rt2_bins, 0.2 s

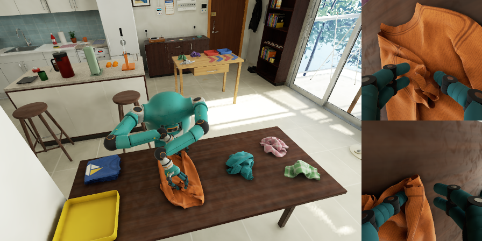R 355 49 36, 0 57 -82, 0 82 57, 39, tips 0 -31 146, 12 25 147, -12 25 147. L 631 -23 40, 36 37 -86, -24 -85 -47, 35, tips 0 27 146, 12 -25 147, -12 -26 146. Base. Camera 1272 -115 959, -81 14 -58, 20 98 -5

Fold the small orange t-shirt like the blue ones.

0 128 122 139 118 129 128 170 128 129 128 128 128 128 128 128 128 125 126 141 117 130 135 185 128 128 128 128 128 128 128 128 128 128 128 128
